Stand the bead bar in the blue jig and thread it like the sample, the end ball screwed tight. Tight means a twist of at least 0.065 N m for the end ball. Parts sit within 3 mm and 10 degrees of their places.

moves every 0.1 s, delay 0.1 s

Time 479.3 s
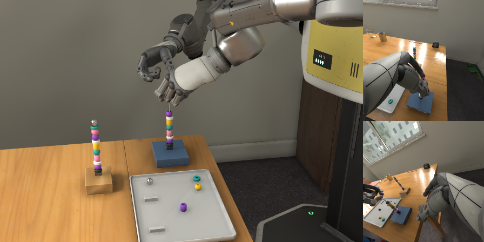C525 R484618576516553417402500481015t516529622i518573623m507547580r489544571e536574700 L492613528459579546574500567003t517463622i519437623m507452568r489454560e569536455

L501511500
L501515500
L501511500
hold
hold
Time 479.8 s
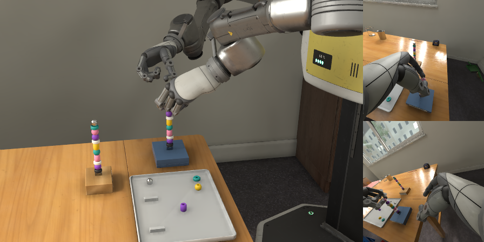C525 R484618576516553417402500481015t516529622i518573623m507547580r489544571e536574700 L492618529459579546574500567003t517463622i519437623m507452568r489454560e568540455

L502499499
Lt500496499i501504499
Lt500499500i500501500
L501499500t500501500i500499500
hold
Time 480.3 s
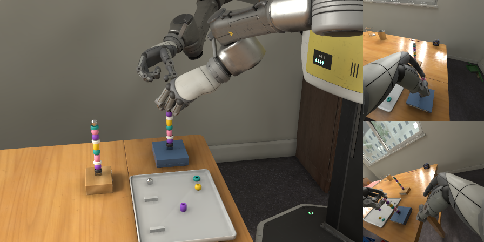C525 R484618576516553417402500481015t516529622i518573623m507547580r489544571e536574700 L492618528459579546574500567004t517464622i519436624m507452568r489454560e568540455

Li500499499
Lt500501500
Lt499503500i499497500
Lt499506500i499494500m500501504r500501503
Lt499505500m500501506r500502506
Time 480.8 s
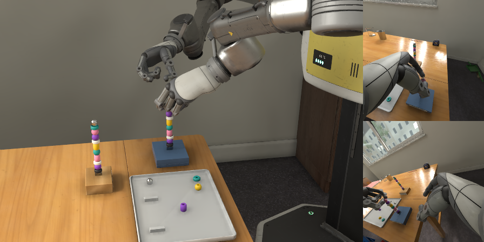C525 R484618576516553417402500481015t516529622i518573623m507547580r489544571e536574700 L492618528459579546574500567009t517467622i518433623m507452568r489454561e568540455

Lt500502500m500500506r500502508
L503499498m499500507r500502507
L510499490m499500506r500501505
L517501481m500501505
L523508472499498498500m500500502e517499482
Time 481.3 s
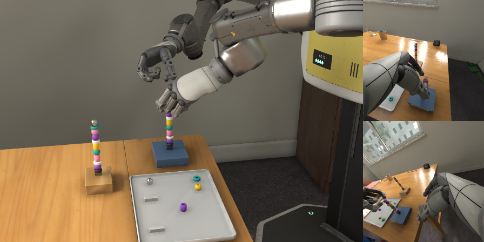C525 R484618576516553417402500481015t516529622i518573623m507547580r489544571e536574700 L494618526459579546574500567012t516469622i518429623m506453578r489457570e569540453

L525517468499495495500m500500502e515500485
L524525468499492493500r500500501e511506487
L522530469499490491500
L522532470498490491500
L521531470498490491500
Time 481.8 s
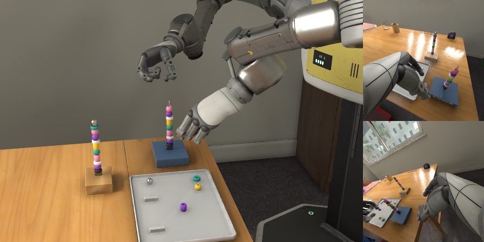C525 R484618576516553417402500481015t516529622i518573623m507547580r489544571e537574700 L506629510462584540565493575012t516469622i518429623m507453580r489457571e577542445

L519528472498490492500
L517525475498491492500
L513519481498494494500
L509513487499496496500
L505506494
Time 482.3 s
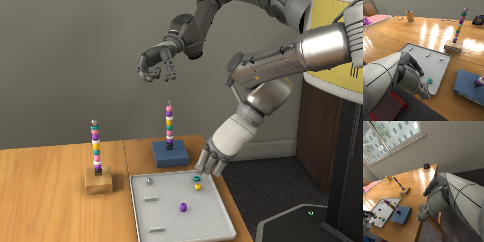C525 R484618576516553417402500481015t516529622i518573623m507547580r489544571e537574700 L515643497468589532552488584012t516469622i518429623m507453580r489457572e580549440

hold
hold
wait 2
L492505504499499500500
L484512509
L484516509
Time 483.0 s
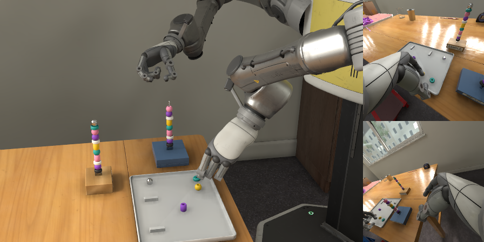C525 R484618576516553417402500481015t516529622i518573623m507547580r489544571e537574700 L514644497469590532551488585012t516469622i518429623m507453580r489457572e578550441

L491515506500500500500
L497509502e492506507
Le496500504
hold
hold
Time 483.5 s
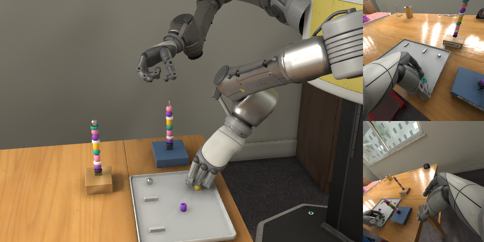C525 R484618576516553417402500481015t516529622i518573623m507547580r489544571e536574700 L509650499469590531551488585012t516469622i518429623m507453580r489457572e573554445

L501499500t500499500i500501500
Lt500496500i500504500
hold
Lt501496500i501504500
Lt501496500i501504500
Lt501496500i501504500
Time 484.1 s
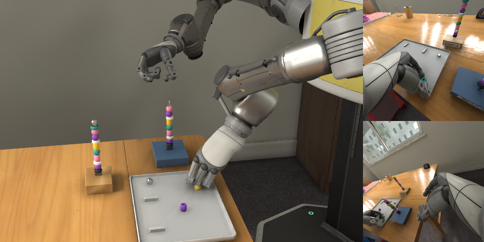C525 R484618576516553417402500481015t516529622i518573623m507547580r489544571e537574700 L509650500469590531551488585006t517465622i519433623m507453580r489457572e573554445

Lt501496500i500504500
Lt500501500i500502500
Lt500498499i500502499m500500499r500500499
Lt500495498i500505497m500500497r500500497
L501497500t500494498m500500496
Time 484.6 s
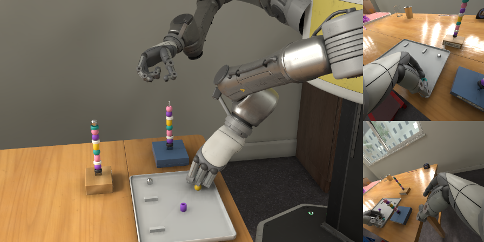C525 R484618576516553417402500481015t516529622i518573623m507547580r489544571e537574700 L509650500469590531551488585003t517464622i519436624m507453580r489457571e573554445

L500487502t501494498r500500497
L499474505t500495499i500503499m500500497r500500497
L497463510500501500500t500497499i500502500m500500497r500500497
L494457515499503500500t500497499m500500497r500500497
L490457521499507501500m500499498r500499498
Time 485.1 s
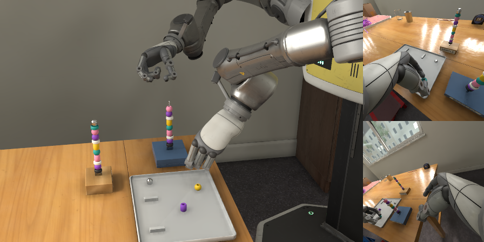C525 R484618576516553417402500481015t516529622i518573623m507547580r489544571e537574700 L508639503469590531552488585002t517463622i519436624m507453574r489457566e574548446

L487460526499510502500
L486462529498512502500
L486463530498513502500
L487465529498512502500e496480515
L489469525499510502500e497483514
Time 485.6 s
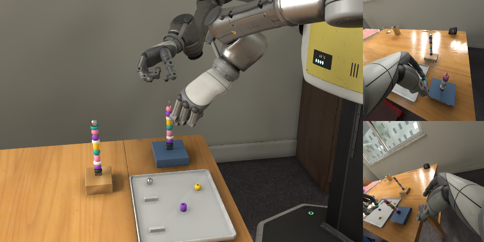C525 R484618576516553417402500481015t516529622i518573623m507547580r489544571e536574700 L500619517473590533567493574003t518463622i519436624m507452573r489456564e572535452

L492477519500508502500e498488510
L495484512500505502500e498494506
L498491506500503501500
hold
hold
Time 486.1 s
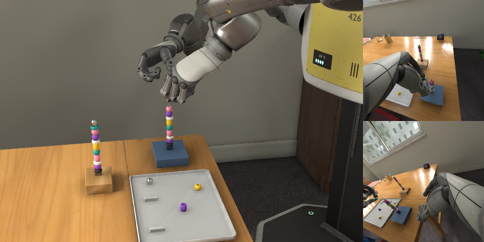C525 R484618576516553417402500481015t516529622i518573623m507547580r489544571e536574700 L497610524475590535574495567003t518463622i519436624m507452573r489456564e571529457

L501500499
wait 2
L497498503
L494498507
L492499509
L493500508
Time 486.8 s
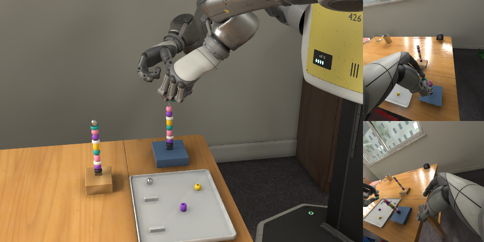C525 R484618576516553417402500481015t516529622i518573623m507547580r489544571e536574700 L495610525475590535574495567003t518463622i519436624m507452573r489456564e570530458

L495501505
L498502502
L500502500t499497499i501503498m500500501r500500501
L501502500t499497499
L502503500t499497500
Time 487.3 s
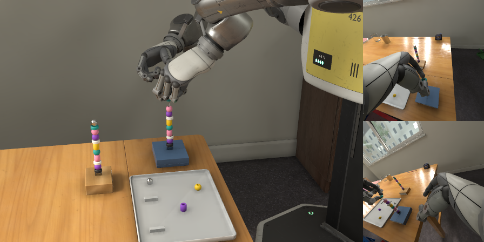C525 R484618576516553417402500481015t516529622i518573623m507547580r489544571e536574700 L492611528475590535574495567003t517463622i519436624m507452573r489456565e568531460

L502505500t499497499i500503499
L501505500t499497499
L501504500t499497499
Lt499497499
Lt499497499
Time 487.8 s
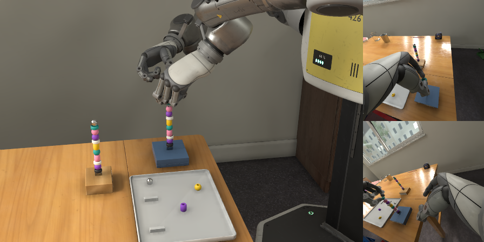C525 R484618576516553417402500481015t516529622i518573623m507547580r489544571e536574700 L492614528475590535574495567003t517463622i519436623m507452574r489456565e567532460

Lt499497499
L501499499t499497499
R502499498499500500500t500501500i500499500 Lt499498499i500502499
R504503488496500500500t500502500i500498500m500500499 Lt500499500i500501500
R507507475493501500500t500501500i500500501m500499500 L503499498t500501500i500499500
R509511463489502499500m500500501 L509499489
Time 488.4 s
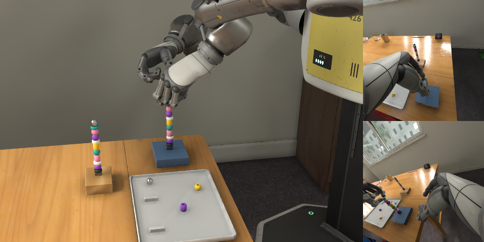C525 R485619573516550415402500481014t516530622i518572623m507547580r489544571e535583699 L493614528474590535574495567003t517463622i519436624m507452574r489456565e567532460

R511513455487503498500m500500501 L514501478t500502500i500498500
R513515450487503498500e488581466 L512511468500498501500t499504500i499496500m500500502r500500503
R512516449489502498500e491575460 L505522463501497502500r500501504
R510518453492501499500e493563458 L496530463501496503500m500500502r500501504
R508518457496501500500 L491533464501496503500i500499500m500500502r500500503
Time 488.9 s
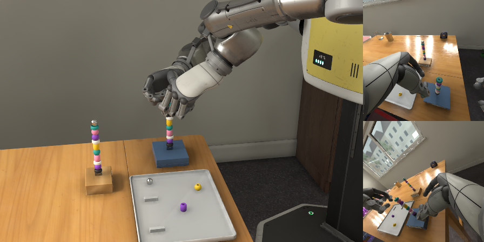C525 R489625551513532406401499486014t516530622i518573624m507547581r489544571e530615686 L496619516472589535573496568008t517466622i518432624m507452575r489456568e573535452

R506515467498501500500 L489535466501495504500t500501500m500500502r500500502
R504510477 L489535466501495504500m500500502e502528488
R503505488499500500500 L490532469501495504500m500500502
L491528472500496503500m500500502
L493521479500497503500m500500502
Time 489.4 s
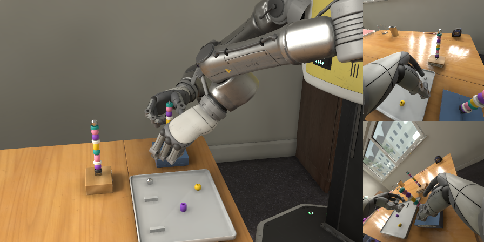C525 R492632535513527405401499487014t516530622i518573624m507547581r489544571e529633671 L490638497464587534567499574010t517468622i518431624m507452578r489457571e575551443

L496514485500498502500
L499506492
L500501497
hold
hold
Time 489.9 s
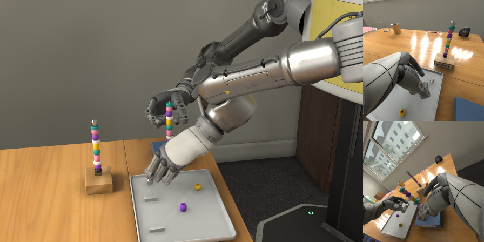C525 R492632535513527405401499487014t516530622i518573624m507547581r489544571e529633671 L488643491461586533566500576010t517468622i518431624m507453580r489457571e576555442

R501499493500500499500 L495504504500499500500
R502499487 L489509508
R502500485 L487512509
R502499487 L490511507
R503499488501500500500 L494510505
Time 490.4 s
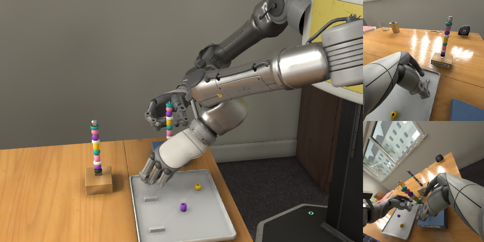C525 R492632531513527405401500487014t516530622i518573624m507547581r489544571e527634667 L484647494462586533565500576010t517468622i518431624m507453580r489457571e572558445

R503498489 L497509504
L499505502
R501499498
L501499500
hold
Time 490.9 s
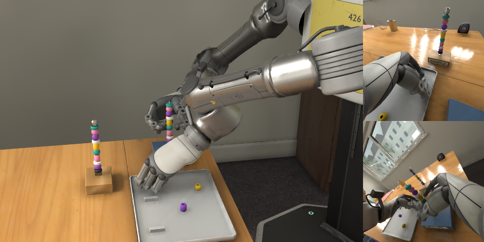C525 R493632527513528405401500487014t516530622i518573624m507547581r489544571e525636663 L482650496461586533565500576010t517468622i518431624m507453580r489457571e570561447

Rt500501500i500498499 Lt500498500i500502500
Rt500504500i500494499 L501499499t501495500i501505500
Ri500495500 L502499498t501495500
Rt501504500i501495500 Lt501495500i501505500
Rt501504500i501495500 Lt501495500i500505500
Rt501504500i501495500 Lt500499500i499501500
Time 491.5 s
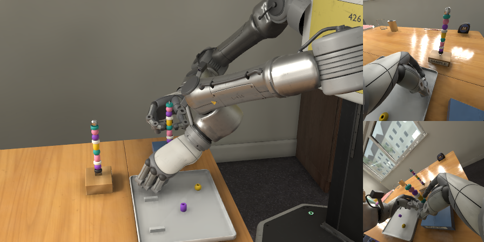C525 R493632527513528405401500487007t517534622i518567624m507547580r489544571e525636663 L482651495461586533565500576003t517463623i519436624m507453580r489457571e570562447

Rt501504500i500495500 Lt500497498i500503498r500500499
Rt500501500i500499499 Lt500494497i501506496m500500496r500500497
Rt500503499i500496498m500500498r500500498 Lt500494498i501506497
Rt500505498i501495497m500500496r500500497 Lt500494499r500500497
Rt500505498r500500497 L502497501m500500497r500500497
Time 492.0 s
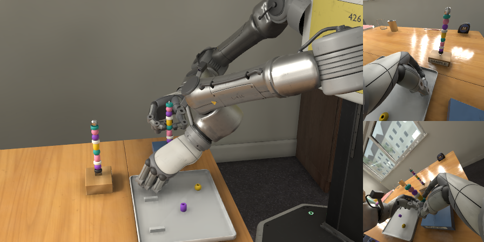C525 R493632527513528405401500487004t517536622i519564624m507547579r489544570e525636663 L482651495461586533565500576001t518462622i519437623m507452576r489457568e570562447

Rt500506498i501495498m500500496r500500497 L503485503t500495498m500500497r500500497
Rt500506498m500500497r500500497 L504471505t500495498m500500497r500500497
Rt500506498m500500497r500500497 L507459511t500495498m500500497r500499497e502471503
Rt500506499m500500497r500501497 L510454517500499500500e502467505
L514456526t500495499m500500497r500499497e500469508
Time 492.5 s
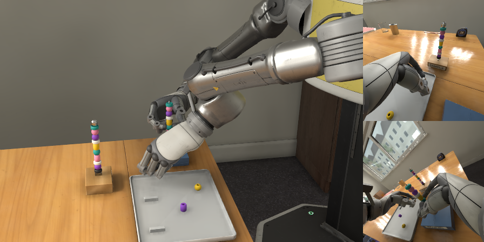C525 R493632527513528405401500487003t517536622i519564623m507547574r489544566e525636663 L483641497461586533565500576000t518461622i519437623m507452572r489456564e571554447

Rt500505499m500500497r500501497 L517460532500499500500e497473512
L519464536500499500500t500495499m500499497r500499498e494475516
Rt500505498m500500497r500501497 L520466537500499500500t500495498
L520467536501499500500
L518470533t500495498r500499499
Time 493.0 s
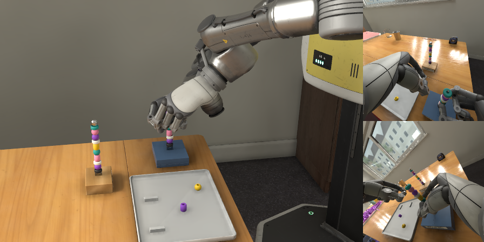C525 R493632527513528405401500487003t517537622i519564623m507547570r489545561e525636663 L492619515460586532563501578001t518461622i519437623m507451568r489455561e569537455

Rt500505498m500501499r500501499 L514478525500499500500t500495498
L510485517t500495499
L505492508t499495499
Lt499495499
Lt499495498
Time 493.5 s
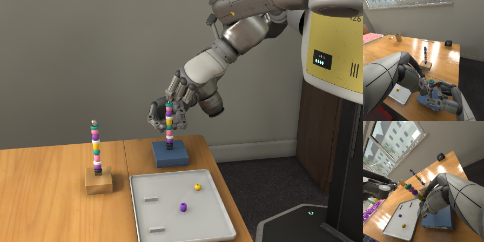C525 R493632527513528405401500487003t517537622i519564623m507548568r489546560e524636663 L497610525459586531562500579001t518461622i519437623m507451568r489454560e568532459

Lt499495498
Rt500506499i501494498m500501499 L501499500t499494498i501506498
Rt500506498 L497499503t499494498
Rt500506498 L493499506t499494498i501507497
Rt500506498i501494497 L491500507t499493498
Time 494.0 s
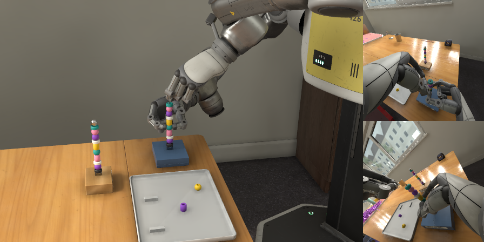C525 R493632527513528405401500487003t517537622i519564624m507549568r489546560e524636663 L496610525460586532562500578001t518461622i519437624m507451568r489454560e567533460

L492501506t499493498
L495502504t499493498
L498502502t499493497
L500502500t499493497
L501502500t499493497
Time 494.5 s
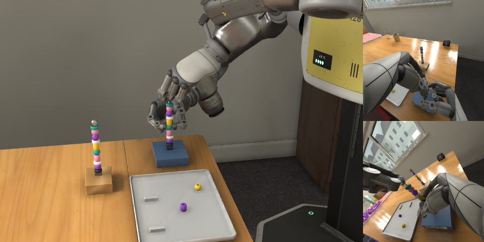C525 R493632527513528405401500487003t517537622i519564623m507549567r489546560e524636663 L493612528460586532562500578000t518461622i519437624m507451568r489454560e565534463

L501502500t499493498
L501501500t499493498
L501501500t499493498
L501501500500501500500t499493497
L501500499500508500500t499493497
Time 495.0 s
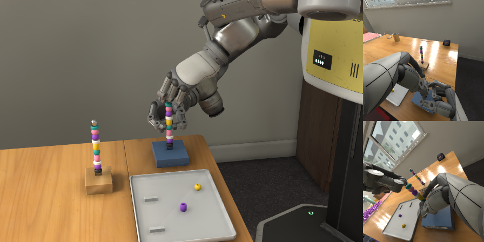C525 R493632527513528405401500487003t517537622i519564623m507549567r489546560e524636663 L492613528460586532562500578000t518461622i519437623m507451568r489454560e564535463

L501500498500515500500t499493497
L501500497500519500500t499493498
L500500498500520500500t499493498
L500500499501520500500t499493498
L500500499501521500500t499493498e513502484
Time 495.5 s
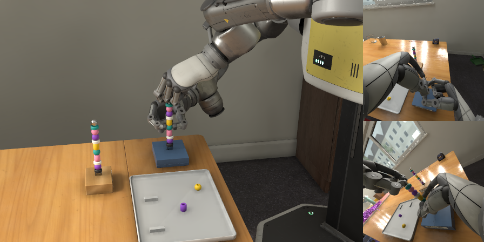C525 R493632527513528405401500487003t517537622i519564623m507549567r489546560e524636663 L492613528469586540579501561001t518461622i519437623m507451568r489454560e569536456

L501500499500521500500t499493498
L501500499500521500500t499493498
L500500499501520500500t499493498
L500500499501519500500t499493498
L500500499501512500500t499493498
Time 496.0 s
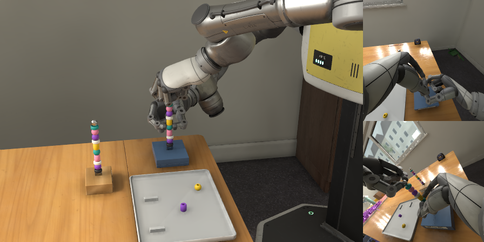C525 R493632527513528405401500487003t517537622i519564623m507549567r489546560e524636663 L493613528487586549597500526001t518461622i519437623m507451568r489454560e575536449

Lt498493498
Lt498493497
Lt498493497
Lt498493498
Rt500507498 Lt498493498
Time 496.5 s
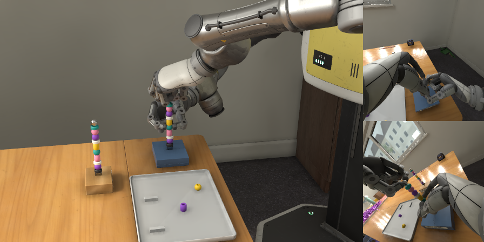C525 R493632527513528405401500487003t517537622i519564623m507549567r489546560e524636663 L492613528490586551598500519001t518461622i519437623m507451568r489454560e576536448

Lt498493498
Lt498493498
Lt498493498
Lt498493498
Lt498493497
Lt498493497
Lt498493498
Lt498495500i501503501m500501502
Lt495508509i498487511m499504517r500500501
Lt493529513i502467514m498485551r500501505
Lt492544510i502456509m499449563r500502509
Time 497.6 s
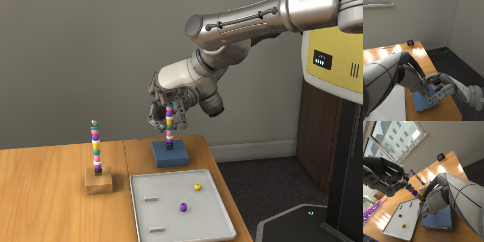C525 R493632527513528405401500487003t517537622i519564623m507549567r489546560e524636663 L492613528490586551598500519002t517462625i519435627m507454572r489454560e576536448

Lt494538503i507466501m499435547r500501507
Lt496523497i506486498m502448517r500501506
Lt499510497i504494498r500501504
Lm501492500
hold
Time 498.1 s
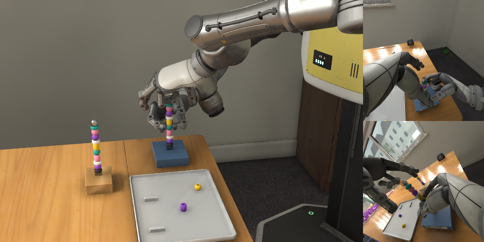C525 R493632527513528405401500487003t517537622i519564623m507549567r489546560e524636663 L492613528491586551598500519101t509508633i525391636m507390635r489456570e576537448

L502499500499499500500t501495501i501504501m500504501
L502498501496494498500t501491501i500508501m500509500
L502497501494487495500t502489501i500511501m500511500
L502496502491479492500t502489501i500511500m500511500
Rt500507498i500494498 L502496501490473489500t502489500i500510500m500510500e481474540
